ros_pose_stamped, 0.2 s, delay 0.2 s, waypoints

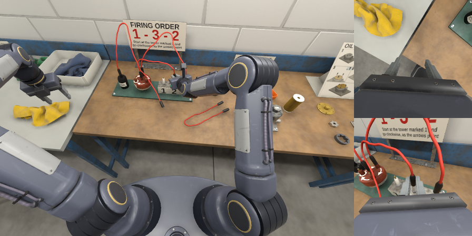R 699 13 129, 86 32 -41, 35 -94 0, 14. L 469 515 208, 14 6 -99, 39 -92 0, 66. Base. Head 0 56. Camera 43 2 699, 55 0 -83, 0 -100 0
right_pose: {position: {x: 0.6987, y: 0.0133, z: 0.1285}, orientation: {x: -0.826, y: -0.148, z: -0.535, w: 0.096}}
right_gripper: {position: 0.0141}
left_pose: {position: {x: 0.4692, y: 0.5147, z: 0.2078}, orientation: {x: -0.978, y: -0.196, z: -0.072, w: 0.015}}
left_gripper: {position: 0.0660}
base: {forward: 0.0000, left: 0.0000, turn_left: 0.000}
head: {pan: 0.001, tilt: 0.984}

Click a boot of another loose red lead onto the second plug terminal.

right_pose: {position: {x: 0.7005, y: 0.0133, z: 0.1303}, orientation: {x: -0.830, y: -0.152, z: -0.528, w: 0.098}}
right_gripper: {position: 0.0000}
left_pose: {position: {x: 0.4687, y: 0.5145, z: 0.2092}, orientation: {x: -0.978, y: -0.196, z: -0.073, w: 0.015}}
left_gripper: {position: 0.0652}
base: {forward: -0.0006, left: 0.0004, turn_left: 0.000}
head: {pan: 0.018, tilt: 0.977}
